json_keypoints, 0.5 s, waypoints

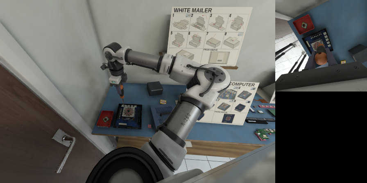R 655 -38 240, 0 -1 -100, 87 -49 1, 31. Base. Head -16 45. Camera 248 -23 621, 68 -20 -71, -28 -96 0
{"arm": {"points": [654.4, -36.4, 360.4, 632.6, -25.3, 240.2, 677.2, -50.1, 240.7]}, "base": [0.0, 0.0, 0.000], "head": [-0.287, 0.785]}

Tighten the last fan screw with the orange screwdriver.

{"arm": {"points": [654.7, -39.4, 359.4, 657.7, -19.7, 239.2, 653.5, -61.0, 239.5]}, "base": [-0.2, -0.2, -0.001], "head": [-0.272, 0.784]}
